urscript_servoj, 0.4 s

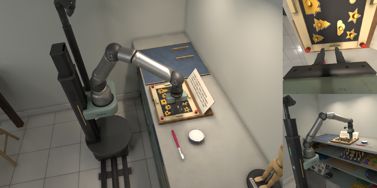R joints 44 28 9 81 -9 68 -123, 485 -371 73, 0 -9 -100, 100 -1 0, 32. Torso joints 280. Base. Camera 232 -1123 1010, 6 70 -71, 98 -16 -8
servoj([0.7713, 0.4973, 0.1542, 1.4089, -0.1620, 1.1904, -2.1447])
rq_move(181)
set_torso([0.280])
set_base([0.000, 0.000, 0.0000])

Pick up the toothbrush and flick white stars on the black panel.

servoj([0.8861, 0.5991, 0.1289, 1.2496, -0.1731, 1.2101, -2.3089])
